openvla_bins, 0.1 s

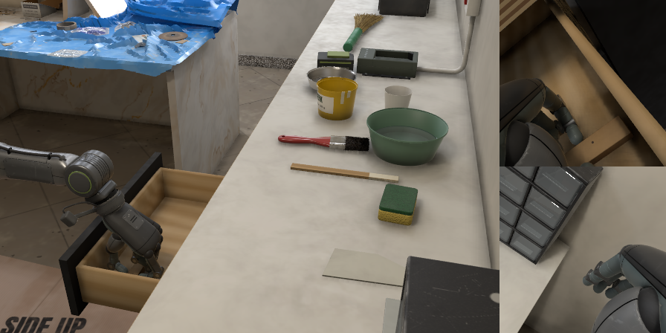R -190 345 212, 1 87 50, 96 13 -24, 114, tips 18 -13 147, 25 124 148, 5 125 149, -15 125 145, -33 123 122. L -243 235 1184, -14 84 53, -95 -27 18, 14, tips 22 -33 128, 21 -75 129, 8 -54 75, -12 -51 67, -26 -50 61. Camera 1526, -1 -87 -50

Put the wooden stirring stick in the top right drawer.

128 128 128 128 128 128 255 128 128 128 128 128 128 128 128 128 128 128 128 128 128 128 133 117 124 128 126 125 45 128 127 128 128 128 128 128 128 129 128 127 127 129 129 131
